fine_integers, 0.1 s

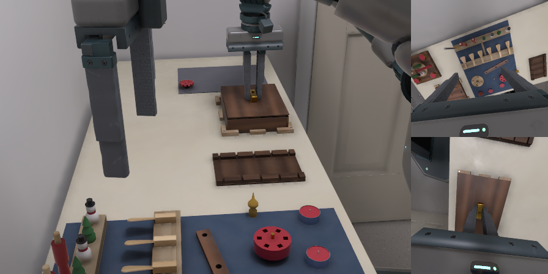R 466 -241 58, 0 0 -100, 98 18 0, 16. L 583 431 303, 0 0 -100, 0 -100 0, 128. Base. Camera 438 910 563, 11 -87 -48, -99 -12 -3
46646,-24062,5807,-20122,-24117,-72,1620,58289,43148,30271,31405,7,-33,12800,0,0,0

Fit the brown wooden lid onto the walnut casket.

46635,-24104,5377,-20128,-24112,-50,25,58271,43130,30294,31406,8,-16,12800,0,4,3
